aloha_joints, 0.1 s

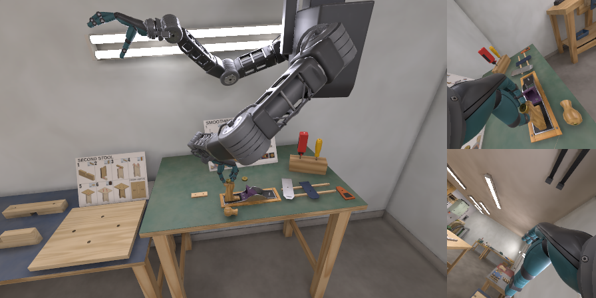R joints 67 -2 -43 78 1 -45 37, 720 126 699, 75 35 -57, 52 24 82, 96, tips 15 -12 123, 21 106 124, 4 106 125, -13 107 122. L joints 51 36 -90 90 95 -79 -109, 336 127 126, -2 1 -100, 93 37 -1, 24, tips 15 -27 125, 21 -66 125, 4 -66 125, -12 -67 122. Torso joints 647. Base. Camera 254 862 680, 11 -87 -47, -99 -10 -5
[0.895, 0.630, -1.566, 1.564, 1.663, -1.373, -1.908, 0.25, 0.015, -0.027, 0.125, 0.021, -0.066, 0.125, 0.004, -0.066, 0.125, -0.012, -0.067, 0.122, 1.167, -0.039, -0.753, 1.369, 0.021, -0.785, 0.652, 1.00, 0.015, -0.012, 0.123, 0.021, 0.106, 0.124, 0.004, 0.106, 0.125, -0.013, 0.107, 0.122, 0.647, 0.000, 0.000, 0.000]

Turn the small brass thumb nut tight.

[0.805, 0.786, -1.488, 1.687, 1.677, -1.091, -1.556, 0.25, 0.015, -0.027, 0.125, 0.021, -0.067, 0.125, 0.004, -0.067, 0.125, -0.012, -0.067, 0.122, 1.169, -0.039, -0.753, 1.369, 0.022, -0.787, 0.652, 1.00, 0.015, -0.012, 0.123, 0.021, 0.106, 0.124, 0.004, 0.106, 0.125, -0.013, 0.107, 0.122, 0.646, 0.000, 0.000, 0.000]
